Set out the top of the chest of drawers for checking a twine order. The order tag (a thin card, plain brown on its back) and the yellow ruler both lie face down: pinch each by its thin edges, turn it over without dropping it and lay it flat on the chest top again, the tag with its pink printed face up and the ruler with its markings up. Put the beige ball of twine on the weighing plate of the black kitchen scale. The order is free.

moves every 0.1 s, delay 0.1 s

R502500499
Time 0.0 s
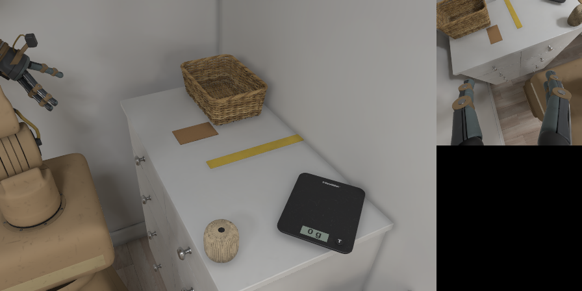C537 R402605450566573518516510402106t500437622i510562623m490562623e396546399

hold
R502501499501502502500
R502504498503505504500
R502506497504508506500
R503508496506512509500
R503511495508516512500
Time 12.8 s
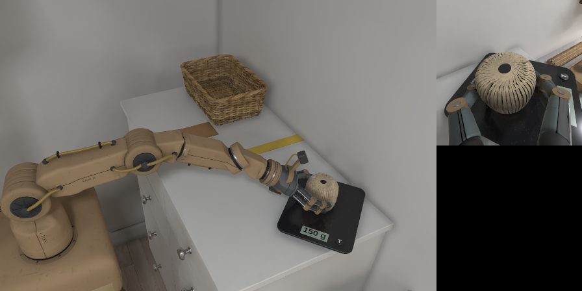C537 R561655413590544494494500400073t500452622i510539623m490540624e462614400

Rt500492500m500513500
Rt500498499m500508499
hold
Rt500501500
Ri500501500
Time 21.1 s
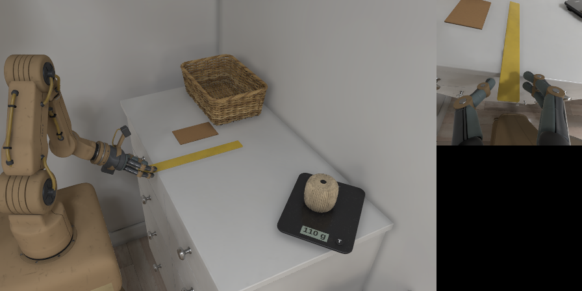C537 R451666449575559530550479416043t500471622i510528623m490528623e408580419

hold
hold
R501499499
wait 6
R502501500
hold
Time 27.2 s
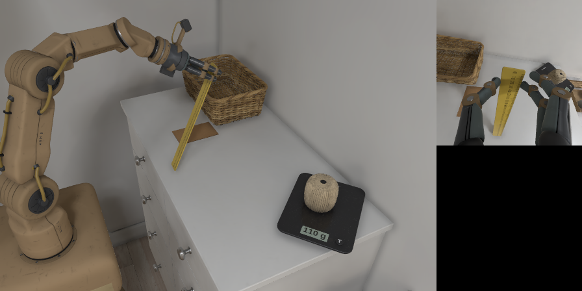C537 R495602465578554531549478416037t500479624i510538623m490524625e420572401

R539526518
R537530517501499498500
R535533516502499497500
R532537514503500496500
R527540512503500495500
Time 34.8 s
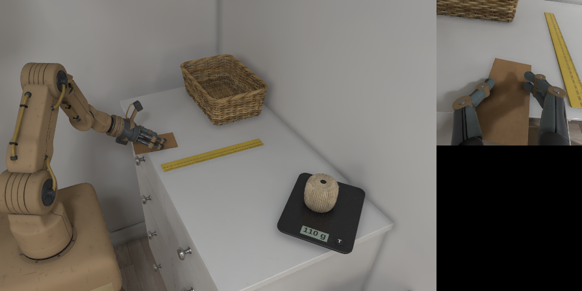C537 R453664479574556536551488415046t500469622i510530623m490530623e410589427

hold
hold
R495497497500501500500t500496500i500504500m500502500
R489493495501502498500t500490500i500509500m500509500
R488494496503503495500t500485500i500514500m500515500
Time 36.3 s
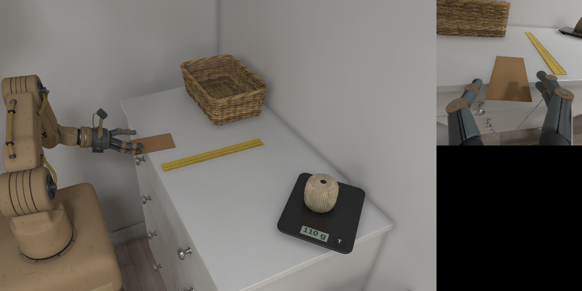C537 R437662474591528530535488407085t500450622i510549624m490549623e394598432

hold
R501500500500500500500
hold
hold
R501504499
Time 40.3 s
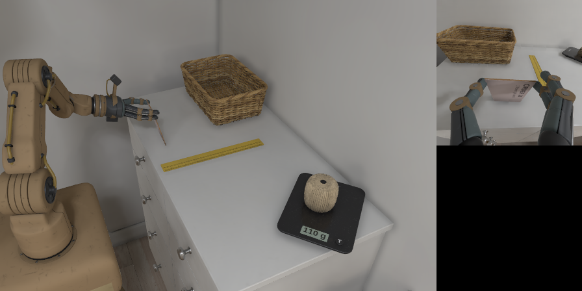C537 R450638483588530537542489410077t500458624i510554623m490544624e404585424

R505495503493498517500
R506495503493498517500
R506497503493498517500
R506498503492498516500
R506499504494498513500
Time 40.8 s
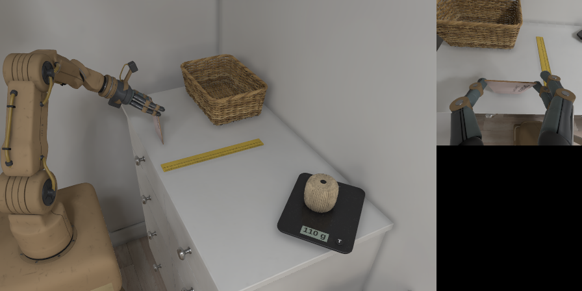C537 R452637484572561533548491413077t500458624i510554623m490545624e409579417

R507501504496498509500
R509503504497499505500
R512503504
R514502505
R515501506
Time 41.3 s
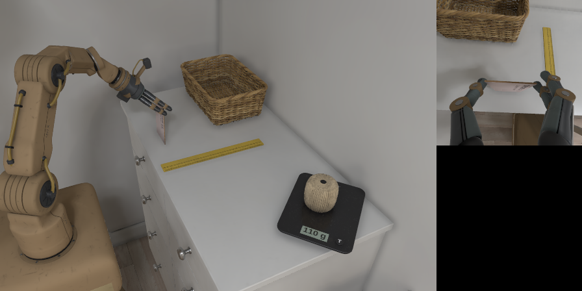C537 R457638487564571530551491414078t500458624i510554623m490545624e413581419

R516501506
R517502507
R518503508501500498500
R519505508502500497500
R520508508503500496500
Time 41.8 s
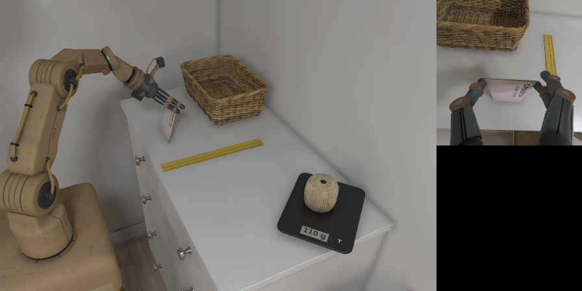C537 R466639492565570530550491414078t500458624i510554623m490545624e417585423

R521511509503500495500
R521514509503500494500
R521517509503500493500
R519520509504500493500
R518522508503500495500
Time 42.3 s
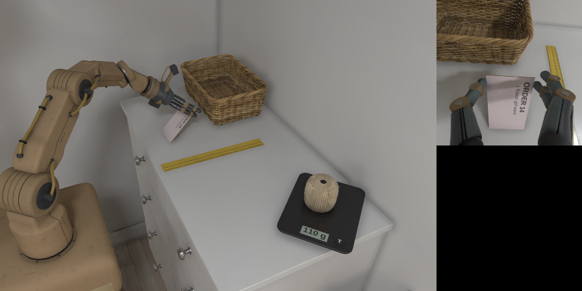C537 R477647497572561533549490413077t500458624i510554623m490545624e422593429

R516525506502499497500
R512526505
R508524503
R506521502500500500500
R503516501
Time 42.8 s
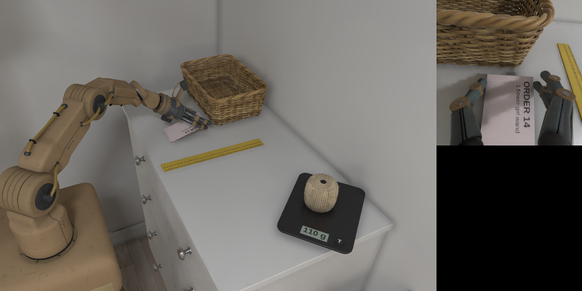C537 R484660500574558535549490413077t500458624i510554623m490545624e426605433

R502511500m500498500
R501506499
Rt500501500
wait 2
Rm500499500
Rt500500501m500500501
R500500499t500499500i500501500m500501500
Rt500498500i500502500m500501500
Rt500497500i500503500m500502500
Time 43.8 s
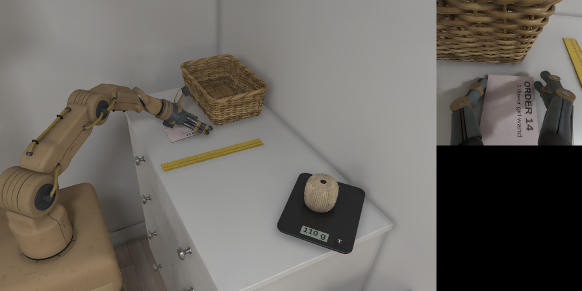C537 R484664501574558535549491413079t500458624i510555623m490546624e427609435

Rt500495500i500503500m500503500
Rt500488499i500503500m500506500
Rt500486498i500501500m500506499
Rt500486497i500498500
Rt500489497i500496500m500503499
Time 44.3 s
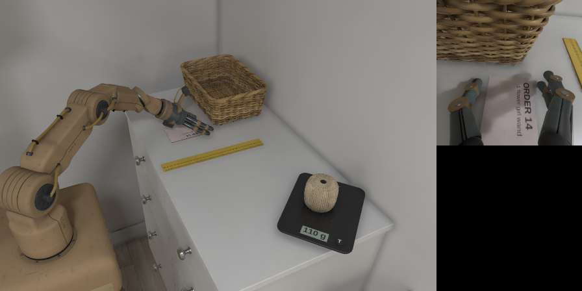C537 R484664501574558535549490413094t500447623i510559623m490552624e427609435

Rt500492497
hold
Rt500499499
Rt500501500
Rt500502501
Rt500503502
Rt500504502
R500493498t500498501i500506500m500506500
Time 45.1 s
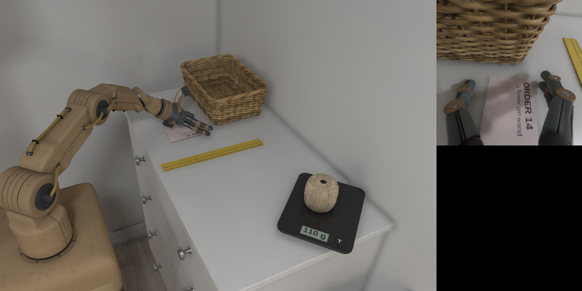C537 R484664501574558535549490414101t500439621i510555623m490554623e427609435

R499481496t500496501i500507500m500508500
R495469492i500506500
R489460487
R485457482
R483458479
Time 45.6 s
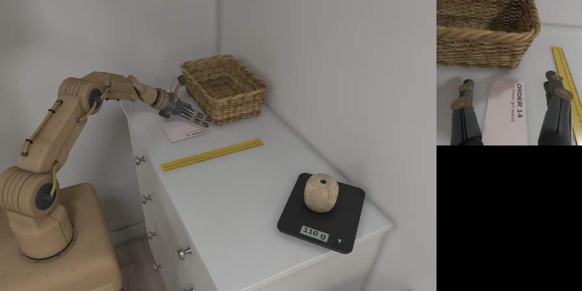C537 R481651498573558536550490414106t500436622i510562623m490563623e424598431

R484464480
R487473483
R492483488
hold
hold
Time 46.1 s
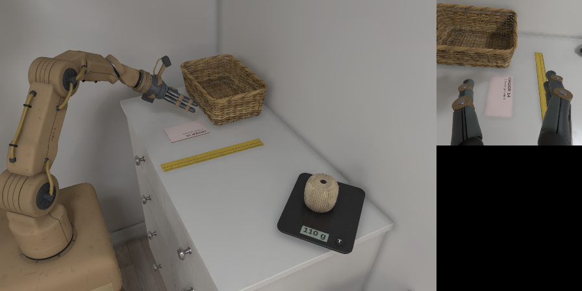C537 R474634489574558536550490414106t500436622i510562623m490562623e419583420

R501500499
hold
hold
hold
hold
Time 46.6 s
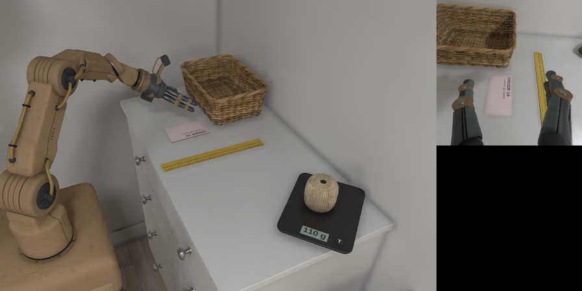C537 R473634489574558535549490414106t500436622i510562623m490562623e419582420

hold
hold
hold
hold
hold
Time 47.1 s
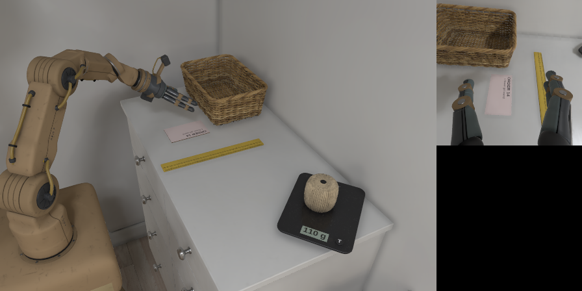C537 R473634489574558535549490414106t500436622i510562623m490562623e419582420

done
